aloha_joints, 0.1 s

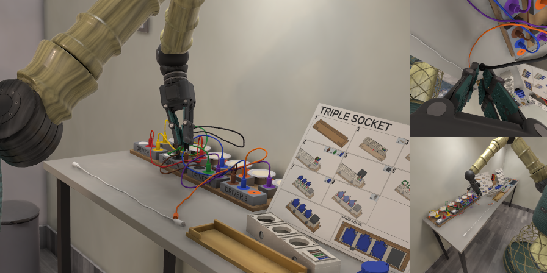R joints 140 24 20 104 -46 -79 32, 653 -312 1002, -38 -32 -87, 10 -95 31, 12. Torso joints 598. Camera -927 -932 1422, 92 32 -24, 34 -94 4
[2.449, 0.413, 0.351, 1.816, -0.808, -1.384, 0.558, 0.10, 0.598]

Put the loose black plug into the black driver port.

[2.475, 0.380, 0.360, 1.809, -0.810, -1.275, 0.673, 0.00, 0.598]
